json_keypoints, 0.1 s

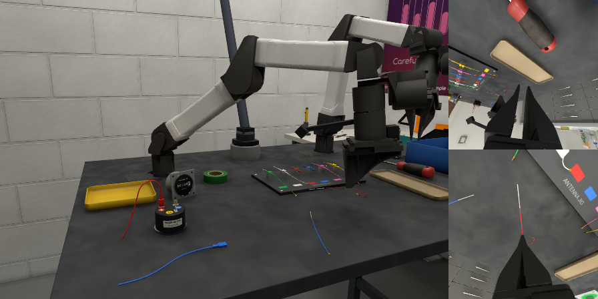R 442 -16 46, 10 8 -99, -73 68 -2, 0. L 398 269 115, 21 -47 -86, 92 38 1, 13. Camera 859 -524 252, -87 45 -22, 46 89 0
{"right": {"points": [429.4, -25.6, 165.1, 449.1, -22.5, 46.3, 434.5, -8.9, 45.9]}, "left": {"points": [373.1, 325.9, 218.0, 413.3, 275.4, 115.5, 382.8, 262.8, 115.1]}}

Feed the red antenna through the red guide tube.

{"right": {"points": [425.5, -22.9, 166.7, 444.3, -21.6, 47.8, 431.5, -6.2, 47.6]}, "left": {"points": [373.0, 325.9, 218.2, 413.2, 275.6, 115.6, 382.7, 263.0, 115.2]}}
